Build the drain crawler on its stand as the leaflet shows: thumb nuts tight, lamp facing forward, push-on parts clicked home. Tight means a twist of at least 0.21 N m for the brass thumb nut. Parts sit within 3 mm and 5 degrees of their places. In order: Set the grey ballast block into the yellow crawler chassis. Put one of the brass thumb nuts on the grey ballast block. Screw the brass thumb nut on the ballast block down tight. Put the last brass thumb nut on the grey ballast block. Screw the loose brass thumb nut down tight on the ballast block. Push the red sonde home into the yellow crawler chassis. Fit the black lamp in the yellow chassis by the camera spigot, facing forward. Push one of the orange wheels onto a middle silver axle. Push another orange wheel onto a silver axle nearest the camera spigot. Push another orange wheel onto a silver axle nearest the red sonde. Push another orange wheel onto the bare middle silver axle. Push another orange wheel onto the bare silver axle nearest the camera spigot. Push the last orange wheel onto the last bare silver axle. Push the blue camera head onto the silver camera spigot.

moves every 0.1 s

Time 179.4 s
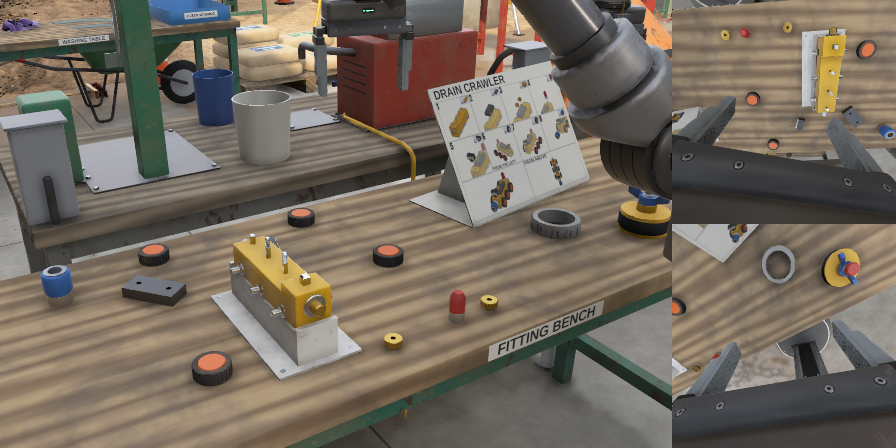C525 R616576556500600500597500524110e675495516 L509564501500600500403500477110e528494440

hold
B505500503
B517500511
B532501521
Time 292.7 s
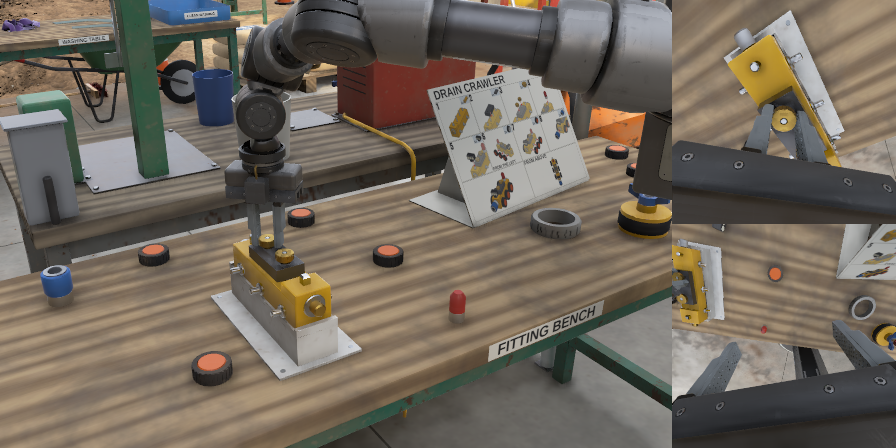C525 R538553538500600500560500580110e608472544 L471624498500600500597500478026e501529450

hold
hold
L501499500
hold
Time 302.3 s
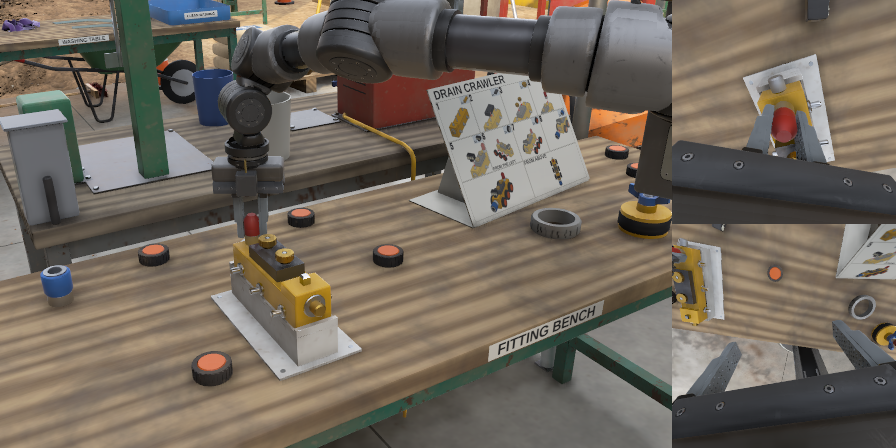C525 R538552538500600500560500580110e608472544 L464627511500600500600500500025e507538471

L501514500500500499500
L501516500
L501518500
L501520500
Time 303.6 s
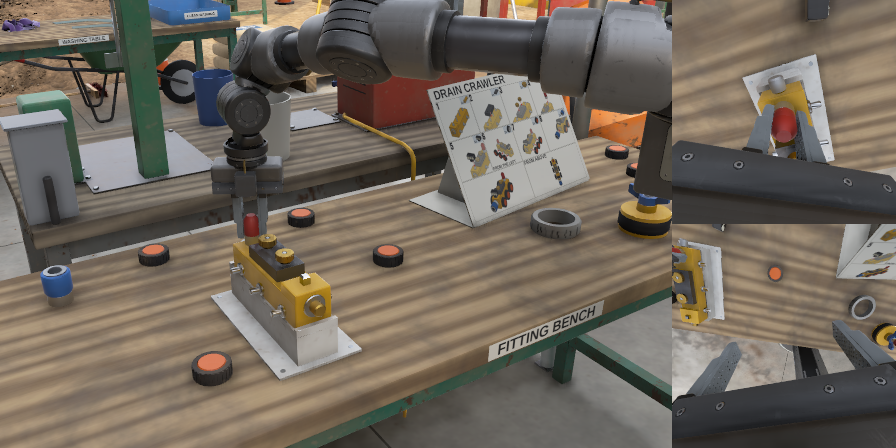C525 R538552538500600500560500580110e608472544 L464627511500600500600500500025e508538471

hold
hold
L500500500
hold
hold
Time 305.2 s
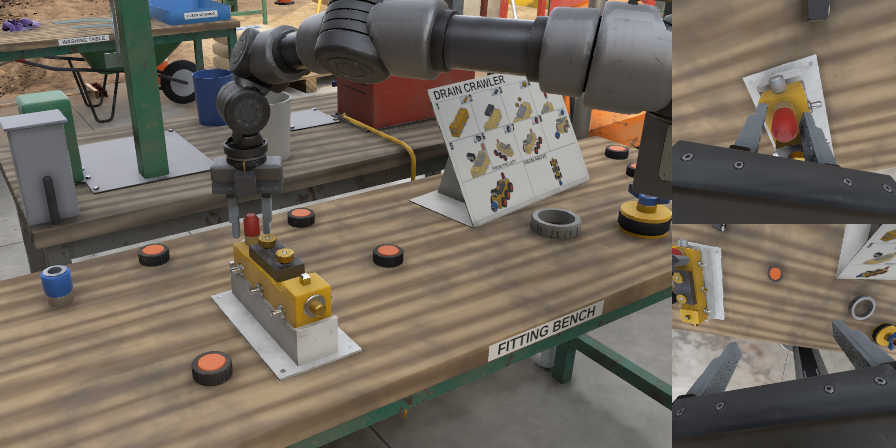C525 R538553538500600500560500580110e608472544 L463627511500600500600500500040e507538471

L498490501
L499484501
L499478499500500500540
L498470494502502500540
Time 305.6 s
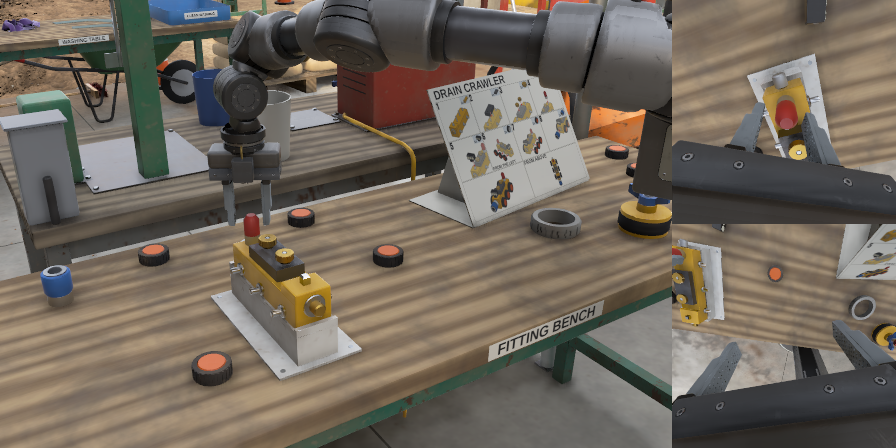C525 R538553538500600500560500580110e608472544 L463621511500600500600500500045e508534471

L495465488503504501540
L492469479505507501528
L489479469507507502500
L486491460511505503500
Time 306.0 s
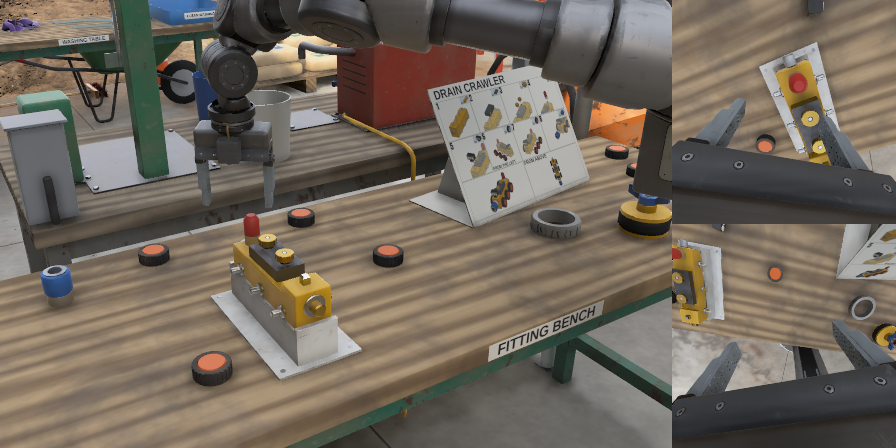C525 R538553538500600500560500580110e608472544 L459609502498600508600503492088e503524456

L485500454516501503500
L487506455521494504500
R500500499 L489509460525489504500
L492509467528486503500
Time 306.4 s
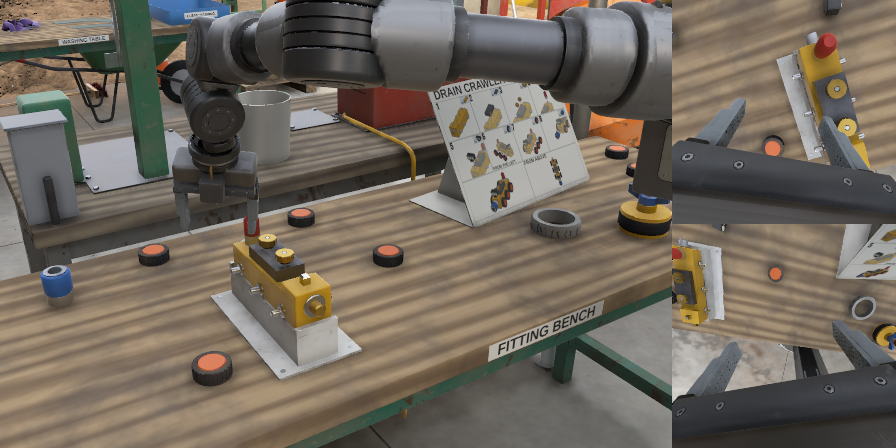C525 R537553538500600500560500580110e608472544 L455611486491594532600509500088e500529418

L494509471528484501500
L495513471528483499500
L496517469526482499500
L497523466521483499500
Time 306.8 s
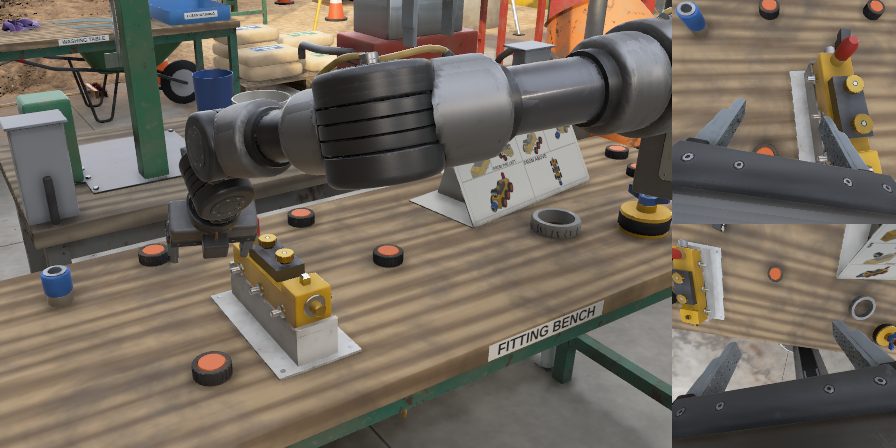C525 R538553538500600500560500580110e608472544 L452617473477574563596504529088e508542388

L498530465514485498500
L500540467506487498500
L501545472501489499500
L501543481499492499500
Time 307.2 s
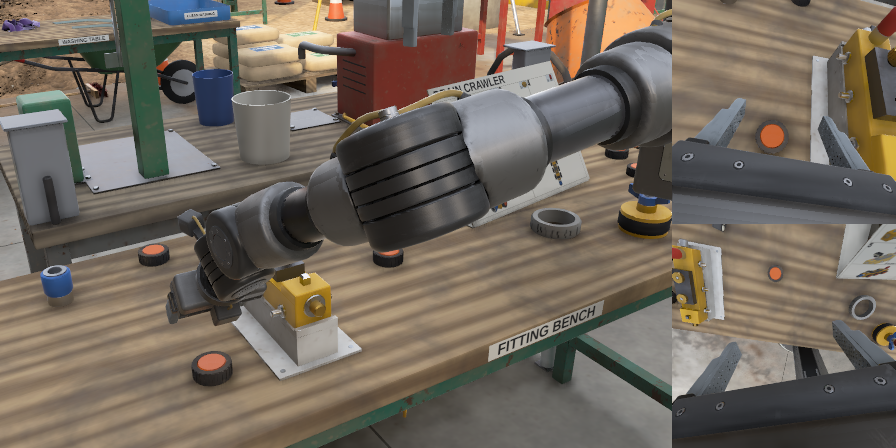C525 R538553538500600500560500580110e608472544 L452631461468569565590500544088e514550379

L500535489498495499500
L500524495
L501514498e497503506
L502507500
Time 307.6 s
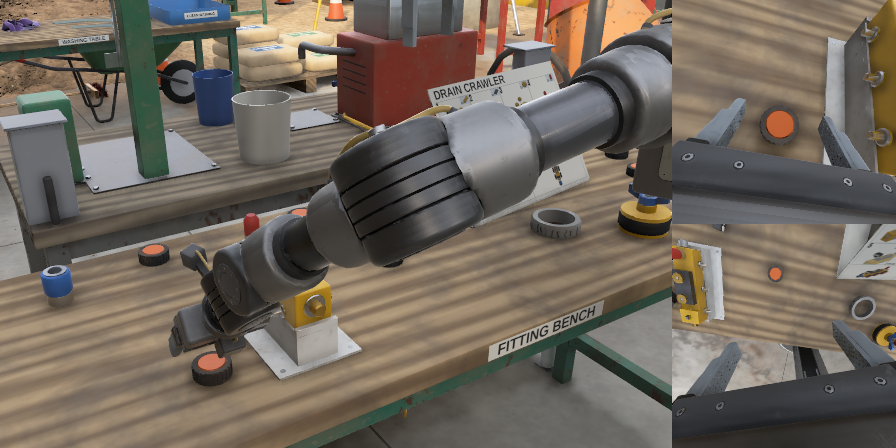C525 R537553538500600500560500580110e608472544 L452642458466571562588500548088e513554381

hold
hold
hold
L500503500
L500508500
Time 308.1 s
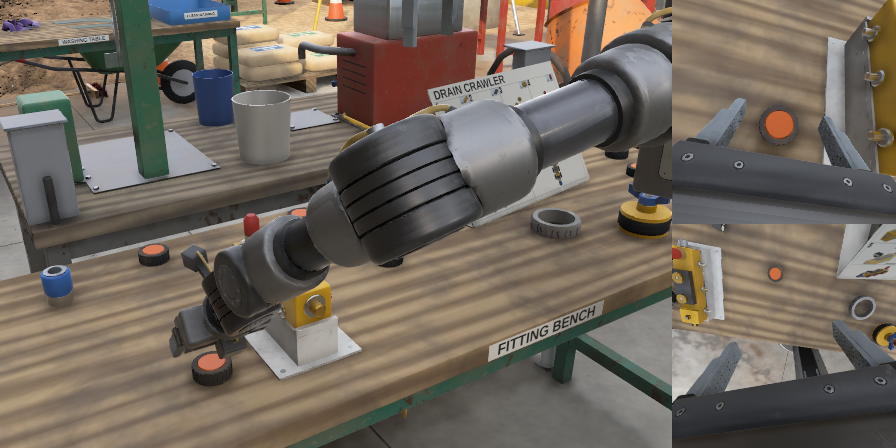C525 R538553538500600500560500580110e608471545 L452642458466570562588500548088e513554381

L500515501
L500520501
L500523500
L500521500
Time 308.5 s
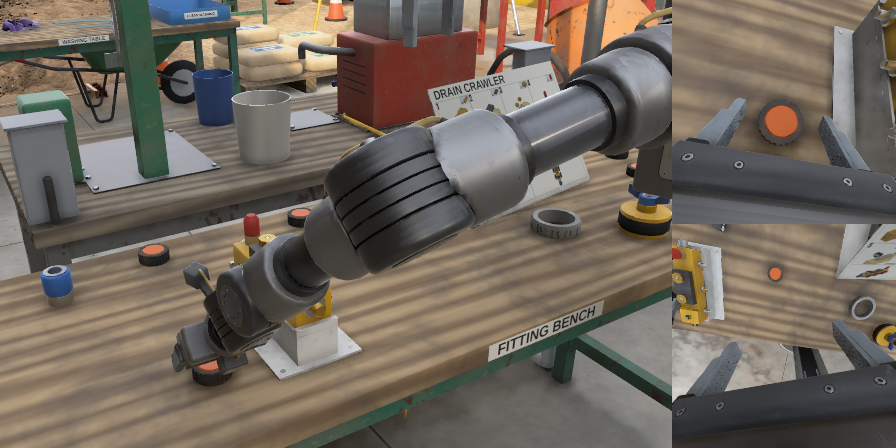C525 R538553538500600500560500580110e608471545 L452649458466570562588500548088e512558384

L500514500
L501507500
L501503500
L500501500
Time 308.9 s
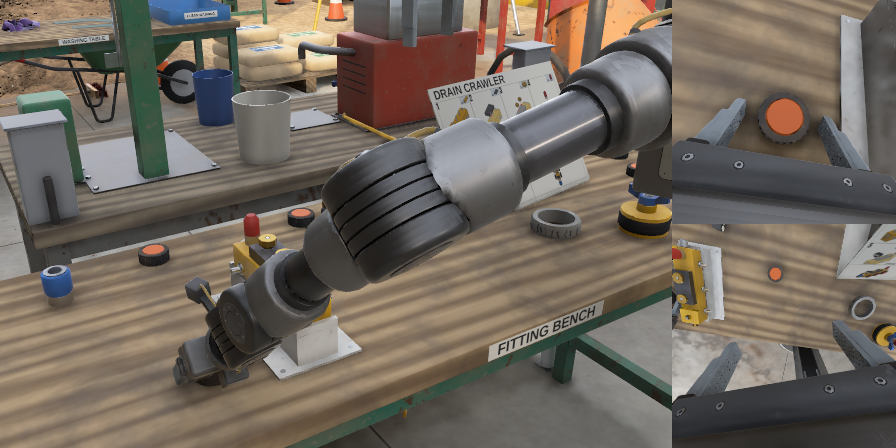C525 R538553538500600500560500580110e608471545 L452654458466570562588500548088e511560386

hold
hold
hold
L501499500499500500460
L501499500499500500460
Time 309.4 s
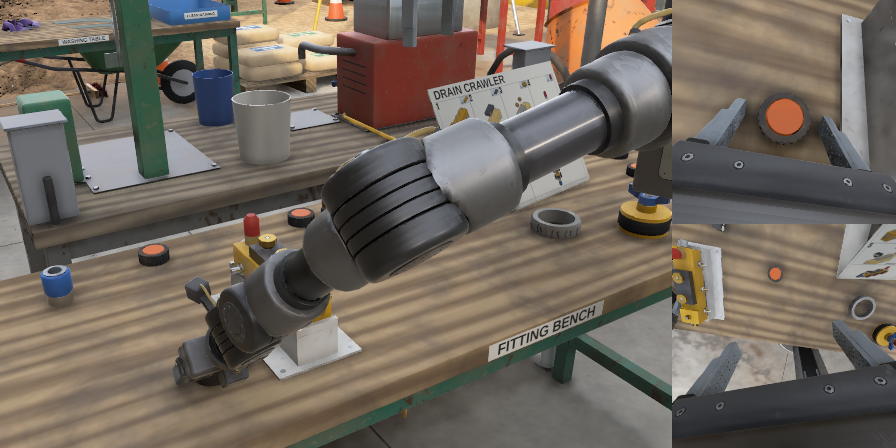C525 R538553538500600500560500580110e608471545 L452654458466571562588500548088e511560386

L500500500500500500460
L500500500500500500460
L500500500500500500460
L500500500500500500460
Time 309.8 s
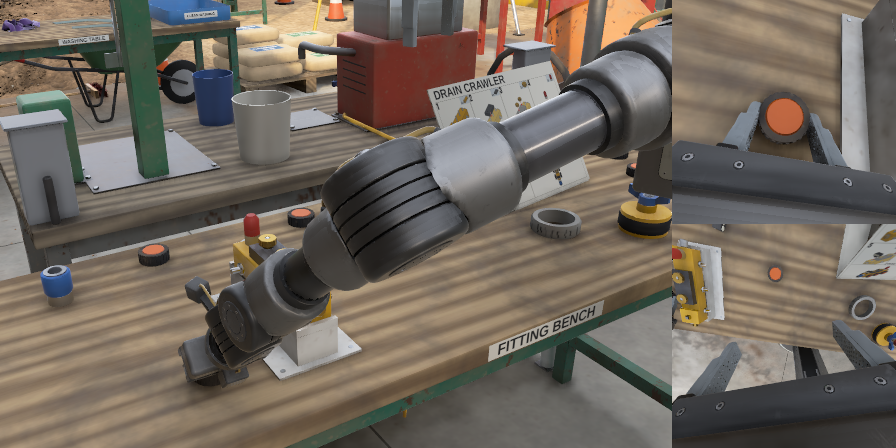C525 R538553538500600500560500580110e608471545 L452654458466571562588500548054e511560386

L500500500500500500490
L500499500500500501490
L501497500500500501490
L501493500
L498486502
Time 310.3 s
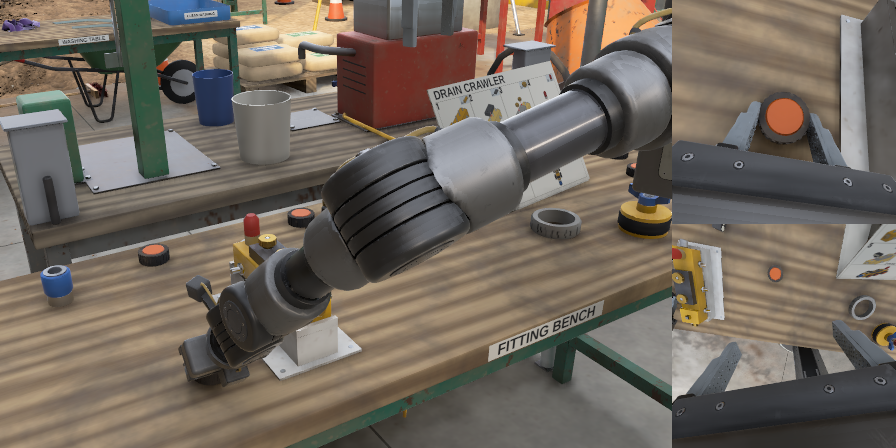C525 R537553538500600500560500580110e608471545 L452653458466571562588501548054e512560386

L495478506501499499500
L488472515502498499500
L481470526503497498500
L475472536504496498500
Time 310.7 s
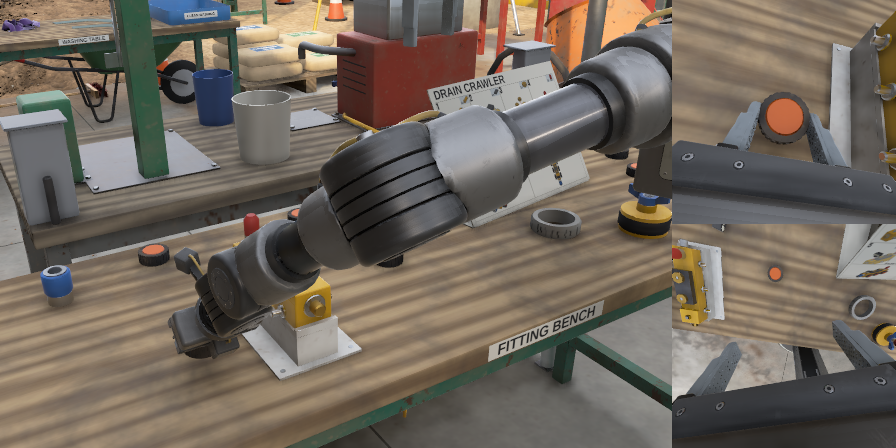C525 R538553538500600500560500580110e608471545 L448643463465570563587498550054e510556387

L473477540504496498500
L476481539504497499500e486498531
L483481533503497499500
L494476523503498500500
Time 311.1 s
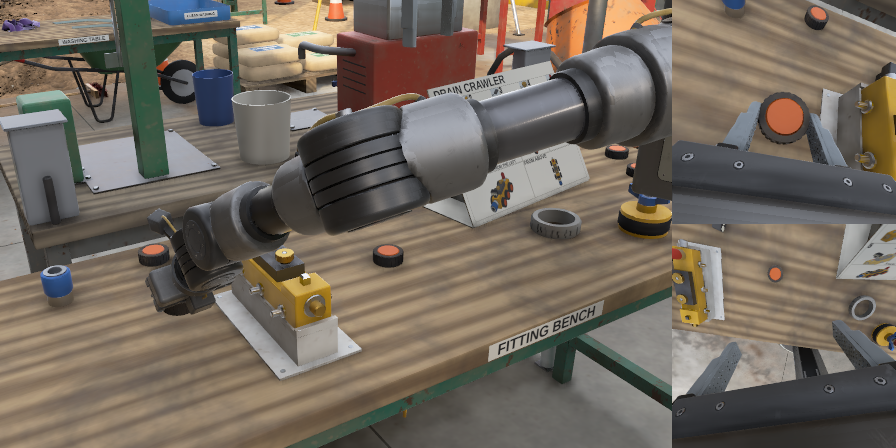C525 R537553538500600500560500580110e608472544 L438635478464567565584493554054e505555398

L506469513502498500500
L518462503
L527455498
L532455493
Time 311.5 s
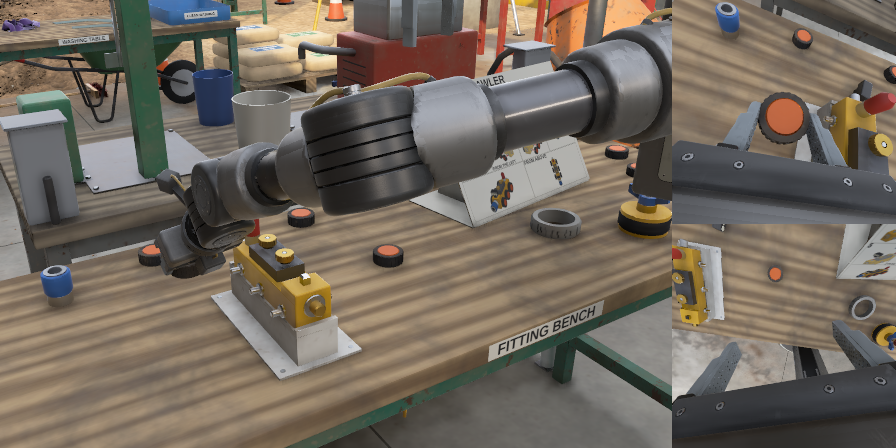C525 R537553538500600500560500580110e608472544 L444620481462566565583492556054e507548392

L534459491500501500500
L532465489499502500500
L530472489498502500500
L528476490498502500500
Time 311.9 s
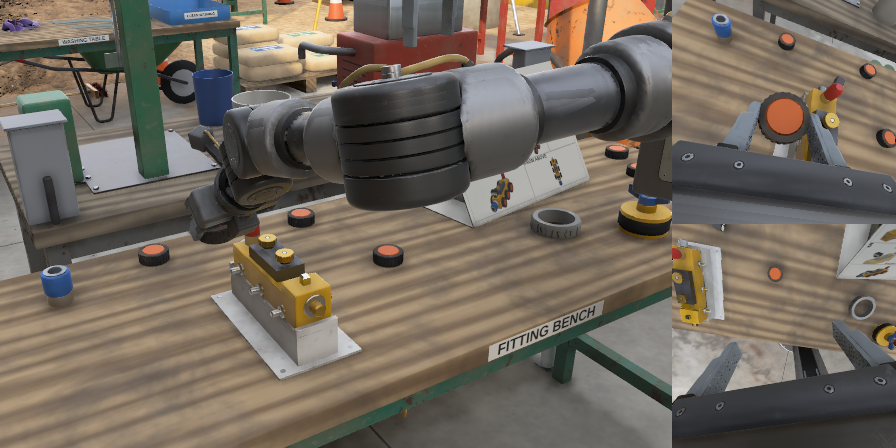C525 R538553538500600500560500580110e608472544 L455607478463566565583493555054e512543380

L527479490498502500500
L524482491498502501500
L522484492498503501500
L520487493498502501500
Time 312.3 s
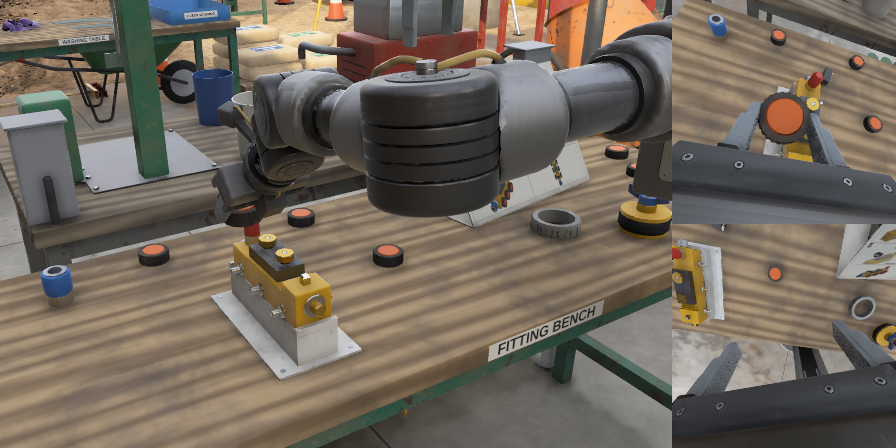C525 R538553538500600500560500580110e608472544 L465599474464568564585496553054e517540373

L517488494498502500500
L517488496498502500500
L517487496498502501500
L518487496498502501500
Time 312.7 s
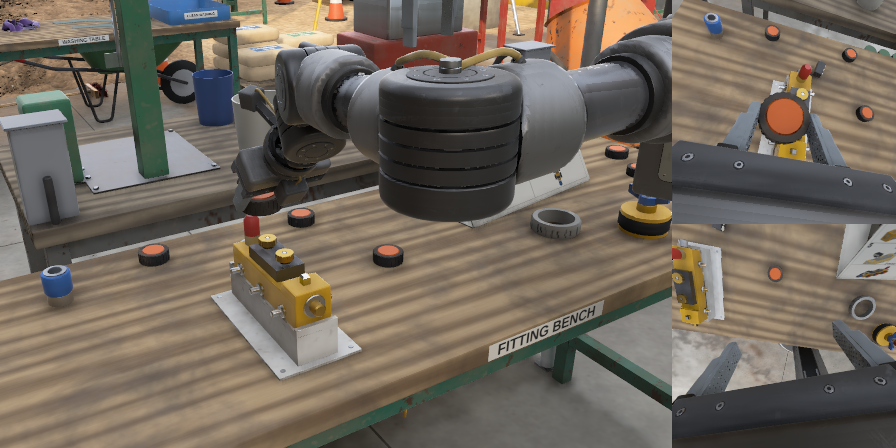C525 R538553538500600500560500580110e608472544 L473594472465569563586498550054e520539370

L517487496498502501500
L514488497
L510491498498501500500
L506494500
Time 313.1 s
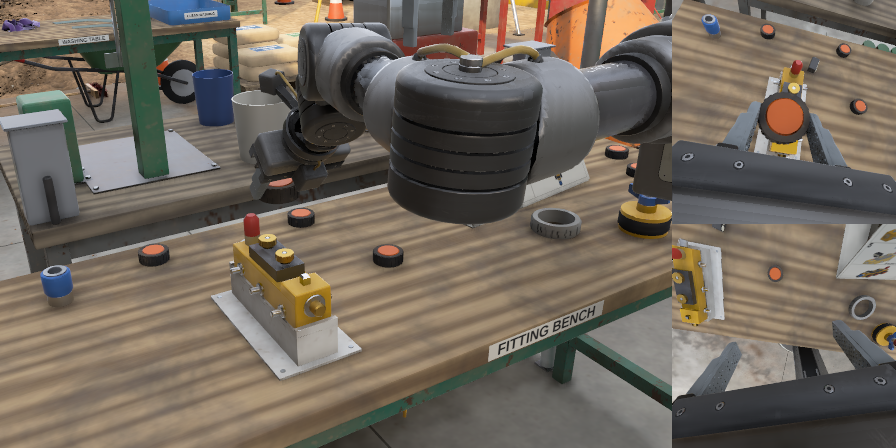C525 R538553538500600500560500580110e608472544 L479589470465570562587500549054e521538368

hold
hold
hold
hold
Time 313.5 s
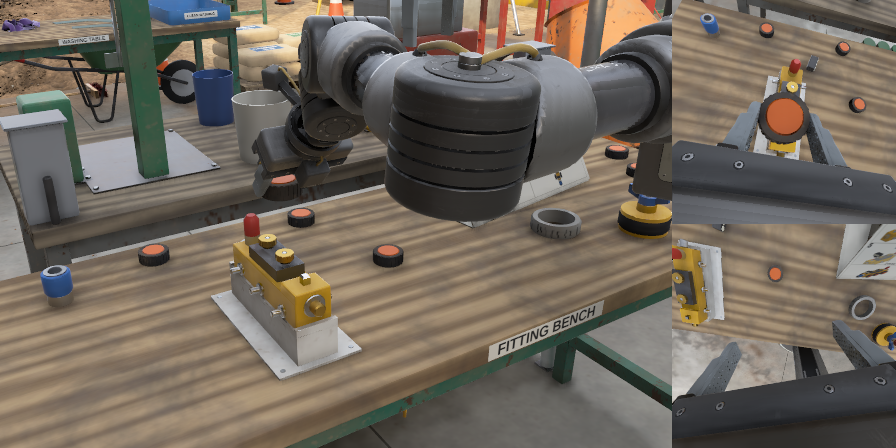C525 R538553538500600500560500580110e608472544 L480588470466571562588500548054e521538369

B501500503
B503500511
B506500524
R499500499 L500500499 B509500537
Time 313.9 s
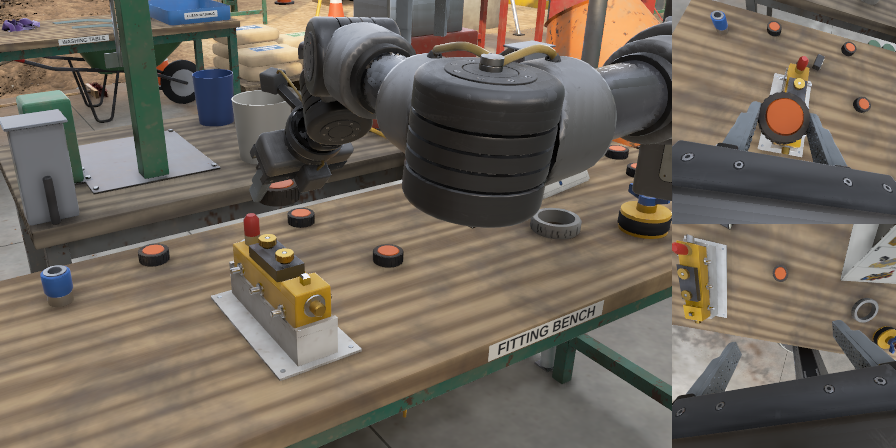C525 R533553534500600500556500583110e604472544 L479588464463571560585500552054e523538365

L499500497 B511500547
B514501556
R500500498 B516501564
B517501570
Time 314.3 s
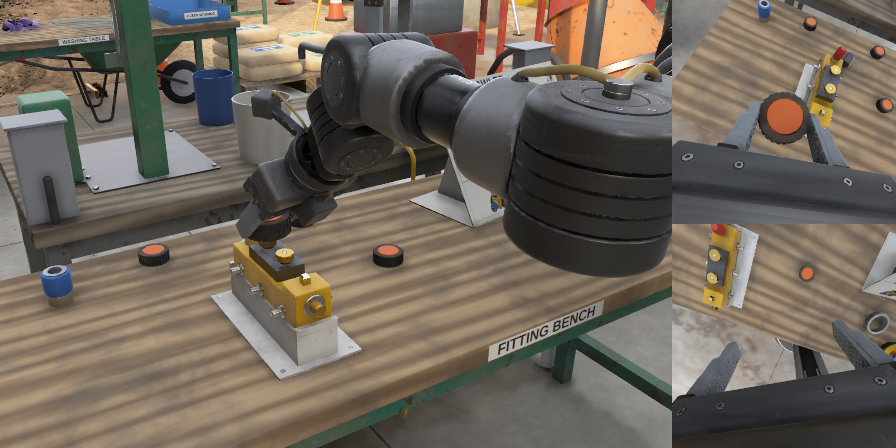C525 R518553515500600500541500591110e588472539 L477588436453571552574500567054e538538349

L501500500 B518501573
B519501576
B519501575
B518501573
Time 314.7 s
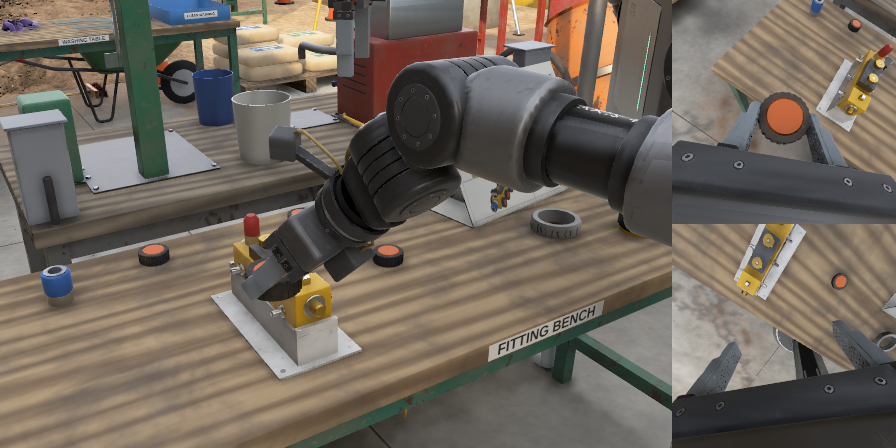C525 R506553492500600500522500598110e567472528 L482588407443571542560500580054e562538332

B517501570
B515501563
B513501554
B511501544
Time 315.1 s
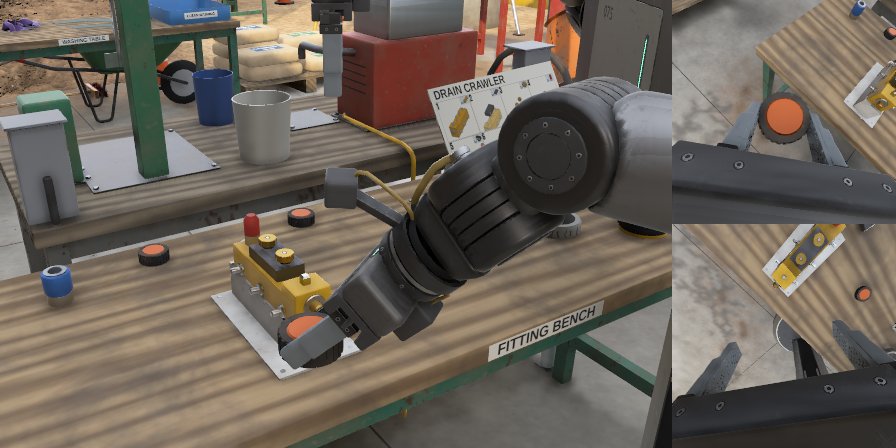C525 R498553466500600500500500600110e552472515 L493588377436571529541500591054e585538322

L500499502 B508501532
R500500503 B505501521
L499499502 B502500509
R500499503 L499499502
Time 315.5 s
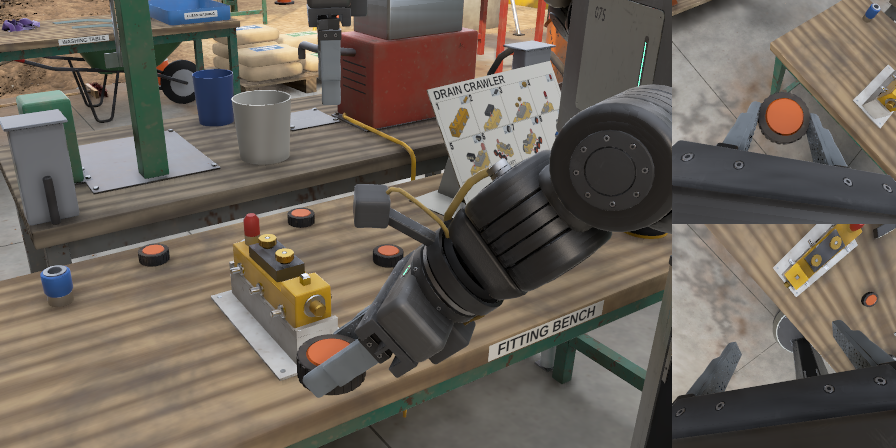C525 R497553459500600500495500600110e547472510 L496588370434571525536500593054e594538319

L500499502
hold
hold
hold
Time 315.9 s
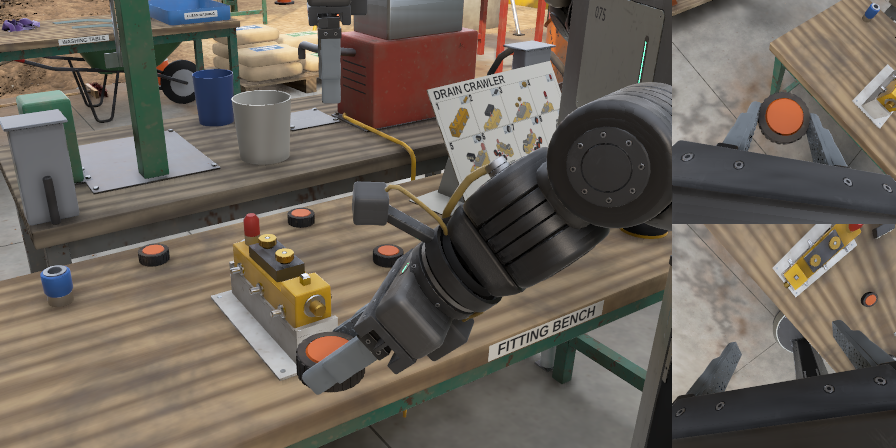C525 R497553460500600500495500600110e547472510 L496588371434571525536500593054e593538319

R499503504500504500500
R497507510500509500476
R494514519500517499500
R491520526500524499500
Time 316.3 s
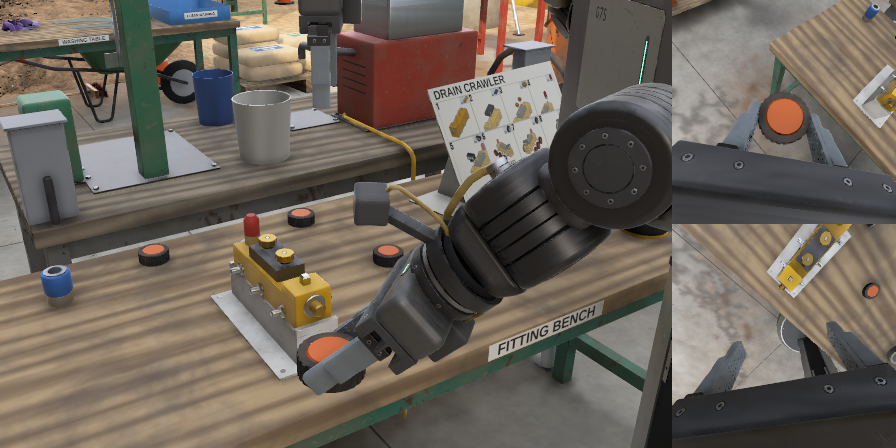C525 R496555463500600500507500600097e545473513 L496588371434571525536500593054e593538319

R489525533500531499500
R487527538501535499500
R485530543501539499500
R484532546501542499500e470522540
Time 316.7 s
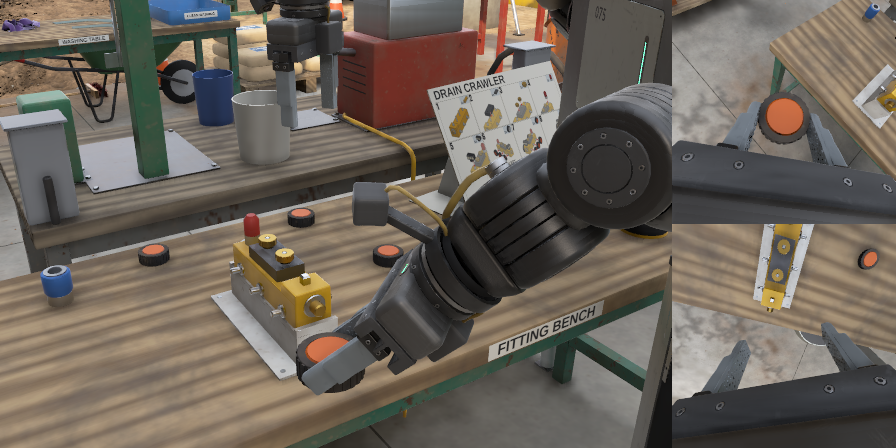C525 R490568480502600500559499581086e536477524 L496588371434571525536500593054e593538319

R483533548501544499500e470526543
R483534549501544499500e472530543
R483534548501543500500e475533542
R484534547502542500500
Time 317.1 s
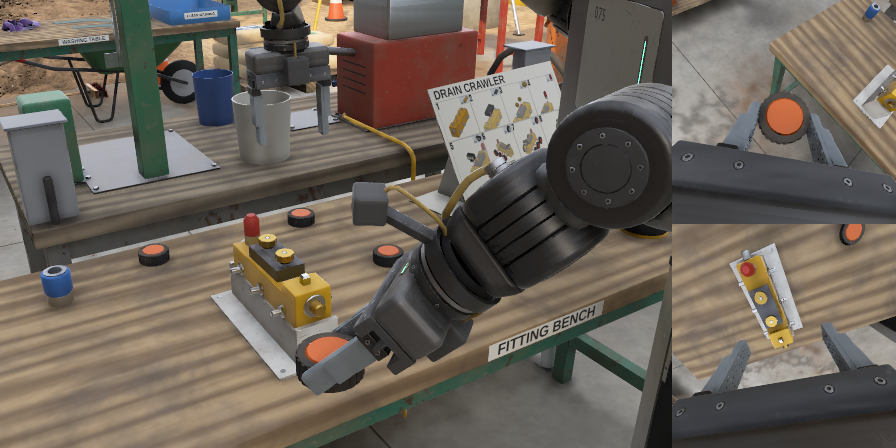C525 R483582500503600499595497532086e524489542 L496588371434571525536500593054e593538319

R486534545502540500500
R487535543502539500500
R486537542501539501500
R485540544501540501500e488539535
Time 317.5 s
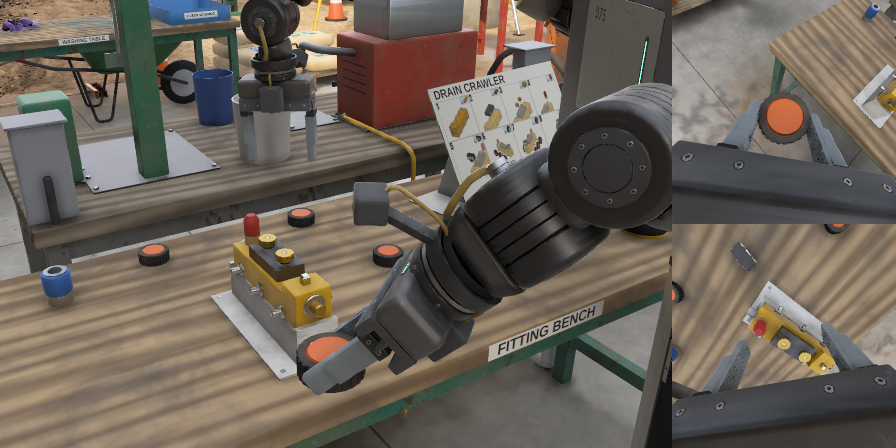C525 R477597517503600500597497476086e518501556 L496588371434571525536500593054e593538319

R486543545501540501500e490541534
R486545544502540501500e493541530
R486546542502541501500e495540525
R487548538501540501500e496540521
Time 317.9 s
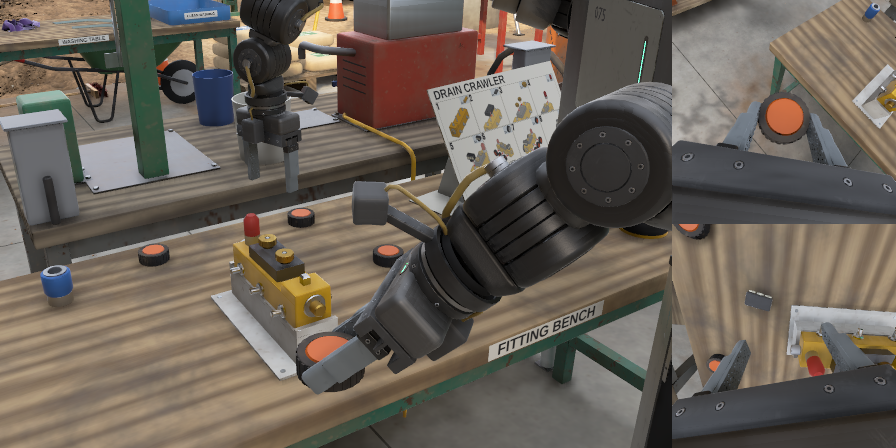C525 R471615535502600500569498427086e514518568 L496588371434571525536500593054e593538319

R489548532501536502500
R491547527501531502500
R494543519500523502500
R496537512500517501500
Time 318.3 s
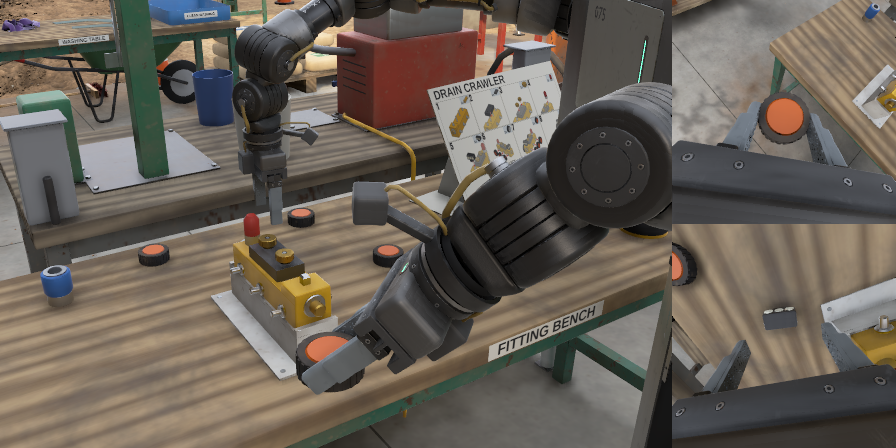C525 R467634544501600500535500406086e513533573 L496588371434571525536500593054e593538319

R498527505500509501500
R499516501
R500507500
R500502500500500500500
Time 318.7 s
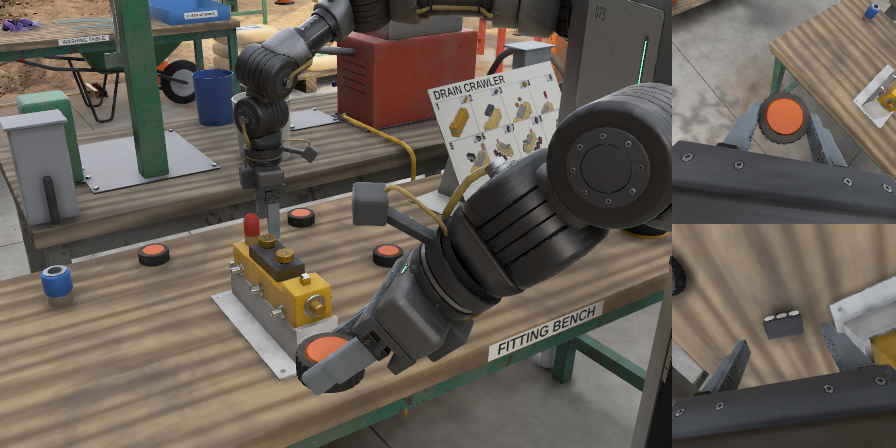C525 R467640545500600500530500405086e513539573 L496588371434571525536500593054e593538319

hold
hold
R501504500
R501510500
R500518500501501500500
